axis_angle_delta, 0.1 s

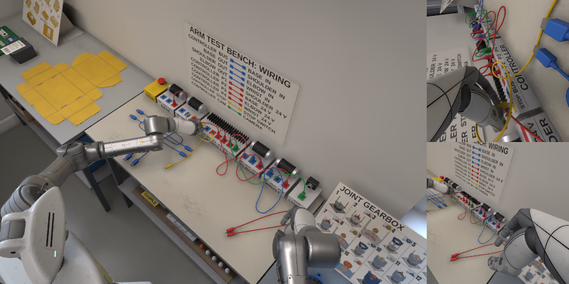R 563 -330 1123, -12 32 -94, 93 37 0, 12, tips 15 31 134, 17 71 135, 7 47 80, -11 43 71. L 816 289 886, 84 27 -47, -30 95 0, 0, tips 18 -40 122, 19 -61 122, 7 -49 67, -11 -47 60. Base. Camera 133 -455 2058, 44 42 -79, 69 -73 0

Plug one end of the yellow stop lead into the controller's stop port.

right position: 0.0 0.0 0.0; rotation: 0.86 0.46 0.21 0.1; gripper: 1.2; thumb: 0.0 0.0 0.0; index: 0.0 0.0 0.0; middle: 0.0 0.0 0.0; ring: 0.0 -0.1 0.0
left position: 2.7 -0.1 -0.1; rotation: -0.30 -0.63 -0.72 0.3; thumb: 0.4 -3.1 -1.7; index: 0.7 2.8 -2.0; middle: 0.0 0.0 0.0; ring: 0.0 0.0 0.0
base: 0.0 0.0 0.0
